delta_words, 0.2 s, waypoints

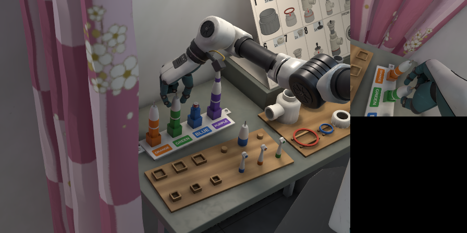R 36 1002 1204, 2 100 0, -98 2 -22, 14, tips 12 25 124, 20 65 125, 7 45 69, -10 41 63, -21 40 56. Base. Camera 1930, 2 66 75, 100 -4 0

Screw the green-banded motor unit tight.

R right 0 cw 1 close 10t488507500i511493500m500500499r500500500l500500500 B501501500
